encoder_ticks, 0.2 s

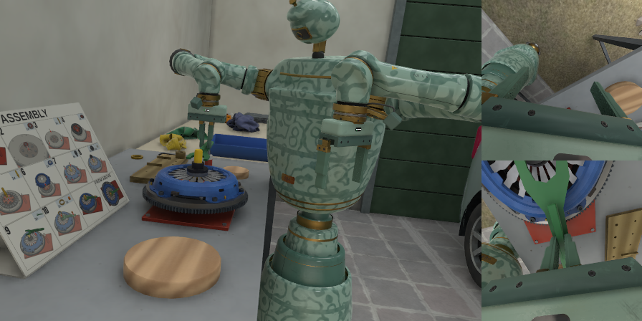R joints 112 36 -100 122 131 -103 68, 387 -140 160, -2 -3 -100, 74 -67 0, 12. L joints 116 82 -99 125 136 -117 -7, 374 364 190, 1 1 -100, 100 3 1, 110. Torso joints 287. Base. Camera 996 839 386, -59 -77 -23, -80 59 9
3323,2462,912,3438,3536,879,2825,12,3369,2984,927,3465,3592,717,1974,110,287,0,0,2048

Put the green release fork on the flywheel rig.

3321,2440,911,3430,3534,885,2834,0,3369,2984,927,3465,3591,717,1973,110,287,0,0,2048
